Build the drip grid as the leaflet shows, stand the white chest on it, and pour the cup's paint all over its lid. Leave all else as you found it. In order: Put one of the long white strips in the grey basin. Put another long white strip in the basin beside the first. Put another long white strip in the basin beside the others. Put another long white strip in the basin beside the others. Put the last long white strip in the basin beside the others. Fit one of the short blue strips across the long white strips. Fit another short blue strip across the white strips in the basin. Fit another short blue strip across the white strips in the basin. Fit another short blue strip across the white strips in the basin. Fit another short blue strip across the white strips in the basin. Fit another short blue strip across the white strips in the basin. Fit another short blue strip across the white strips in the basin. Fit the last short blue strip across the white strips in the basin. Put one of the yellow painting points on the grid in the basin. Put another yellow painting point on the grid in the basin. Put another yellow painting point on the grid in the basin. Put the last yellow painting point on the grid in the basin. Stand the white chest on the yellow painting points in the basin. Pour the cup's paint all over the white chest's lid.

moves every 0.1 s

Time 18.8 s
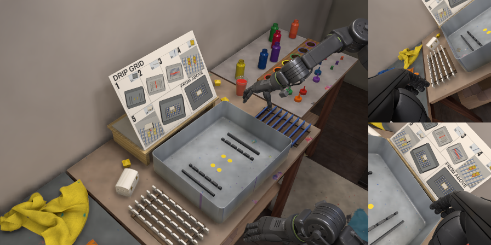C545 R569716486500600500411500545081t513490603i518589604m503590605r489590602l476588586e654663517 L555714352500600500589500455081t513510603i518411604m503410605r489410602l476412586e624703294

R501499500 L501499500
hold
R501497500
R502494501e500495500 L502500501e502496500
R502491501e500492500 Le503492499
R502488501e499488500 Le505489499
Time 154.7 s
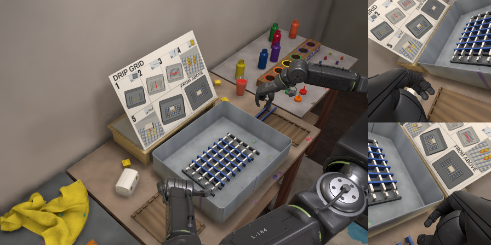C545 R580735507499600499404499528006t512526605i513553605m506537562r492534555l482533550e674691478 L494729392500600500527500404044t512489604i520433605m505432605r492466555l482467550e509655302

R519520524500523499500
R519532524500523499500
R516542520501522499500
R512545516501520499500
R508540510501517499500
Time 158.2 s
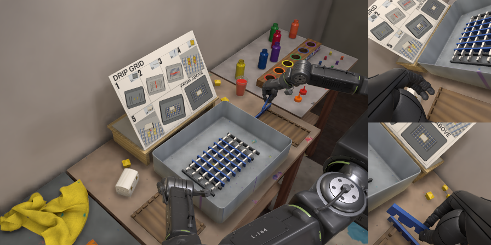C545 R586736516499600501417499556000t512532605i514546606m506537556r492533550l482533546e676692476 L494729392500600500527500404044t512489604i520433605m505432605r492466555l482467550e509655302

R468482459500480500500
R462493452500479500500
R459498448501479501500t502509497r500501499l500501499
R458500447501480501500
R458500446501480501500
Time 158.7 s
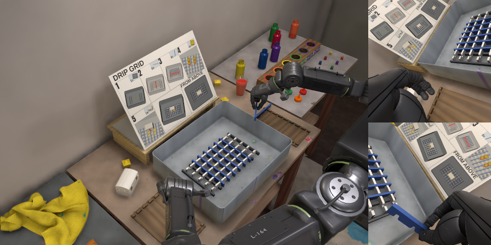C545 R570731497499600502404498529000t512532605i514546606m506537555r492535549l482534544e666696477 L494729392500600500527500404044t512489604i520433605m505432605r492466555l482467550e509655302

R458499446500480501500
R458499446500479501500
R459500446500479501500
R458500446500479501500
R459500447500480501500
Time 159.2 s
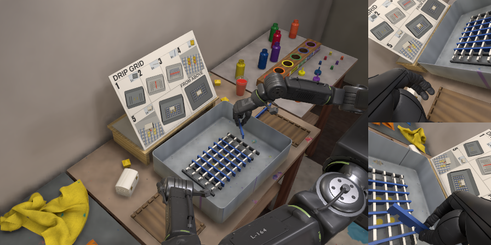C545 R551732474498600502400498499000t513532605i514546606m506537555r492535549l482535544e649702475 L494729392500600500527500404044t512489604i520433605m505432605r492466555l482467550e509655302

R459499447500480501500
R459499447501480502500
R460501448501479502500
R463506452501479501500
R468514458500479501500
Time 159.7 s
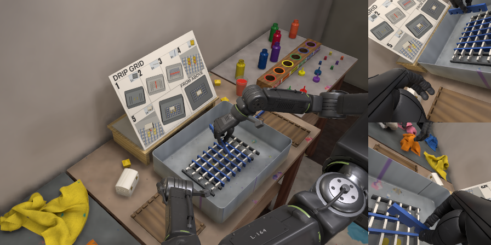C545 R535732454496600502404497472000t513532605i514546606m506537555r492535549l482535544e629704470 L493729392500600500527500404044t512489604i520433605m505432605r492466555l482467550e509655302

R473526464500478501500
R477538468500478501500
R481545473501478502500
R486546478501480502500
R490539485501483502500
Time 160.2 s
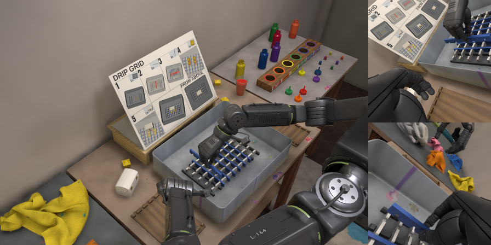C545 R522748438495600501420496440000t513532605i514546606m506537555r492535549l482535544e616705461 L493729392500600500527500404044t512489604i520433605m505432605r492466555l482467550e509655302

R494530490500487501500
R497518494
hold
Rt503509497i501491497
hold
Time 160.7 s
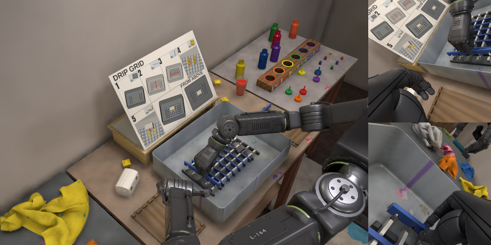C545 R520756435494600501428496431000t513532605i514546606m506537555r492535549l482535544e612706457 L493729392500600500527500404044t512489604i520433605m505432605r492466555l482467550e509655302

hold
hold
hold
R502499501
hold
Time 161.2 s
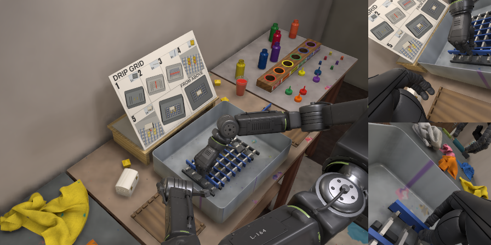C545 R520756435494600501428496431000t514532605i514546606m506537555r492535549l482535544e612706457 L493729392500600500527500404044t512489604i520433605m505432605r492466555l482467550e509655302

hold
hold
R503501500500499501500
R503503501500498502500
R504505501499497503500
R504506501
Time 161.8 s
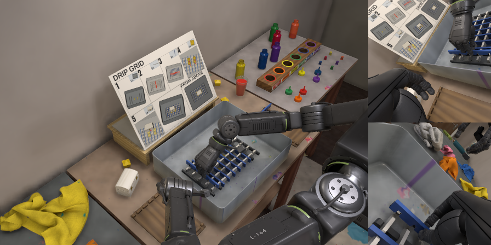C545 R521757436492600500429495430000t514532605i514546606m506537555r492535549l482535544e613707457 L493729392500600500527500404044t512489604i520433605m505432605r492466555l482467550e509655302

R503508500
R502508500
R501508499
R501508500
R502507500
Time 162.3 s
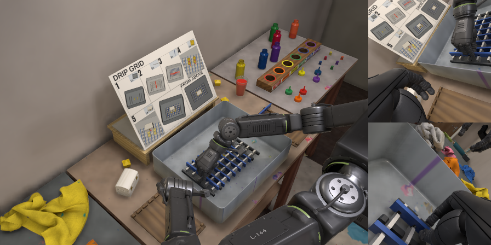C545 R521760436491600500430493429000t514533605i514546606m506537555r492535549l482535544e613708456 L493729392500600500527500404044t512489604i520433605m505432605r492466555l482467550e509655302

hold
hold
hold
hold
R501501500498499500500t501510497i501488496
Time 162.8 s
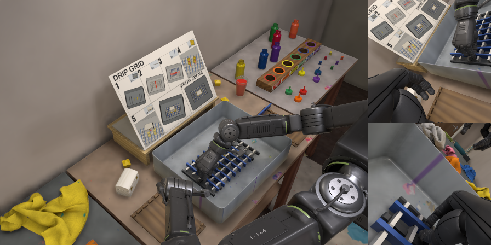C545 R521762436491600500430493429000t514533605i514547606m506537555r492535549l482535544e613708455 L493729392500600500527500404044t512489604i520433605m505432605r492466555l482467550e509655302

R501504501496499500500t502517493i503480491
R500506501495499500500t503524489i505474487
R501508501495500500500t503525488m500501499r500501499l500500499
R501507501m500501498
Rr499501498
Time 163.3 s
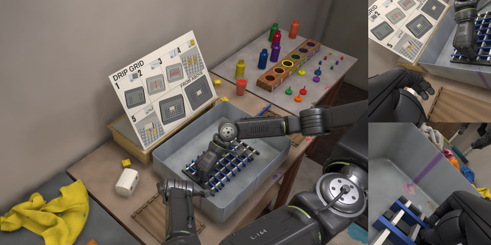C545 R521764436491599493430489429000t513533604i514545606m506538554r492536548l482535544e611708454 L494729392500600500527500404044t512489604i520433605m505432605r492466555l482467550e509655302

Rt503524489
hold
hold
Rt501512496i502486495
R501501501t500501500i500500501
Rt500499500i500501500
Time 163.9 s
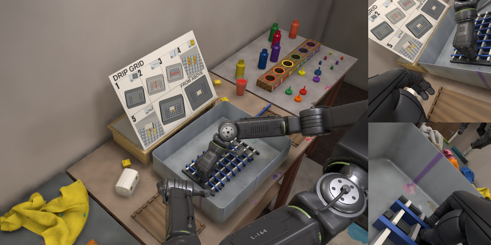C545 R521764436491599493430489429000t513534604i513547607m506538553r491536547l481535543e611708454 L494729392500600500527500404044t512489604i520433605m505432605r492466555l482467550e509655302

R501500500t500498500i500501500
Rt500496500i500501499
R502497500t500496500i500503499
R502490501t499491500i499509498m500499503r500499503l500500501
R503480501t499490500i499509497m500500505l501499504
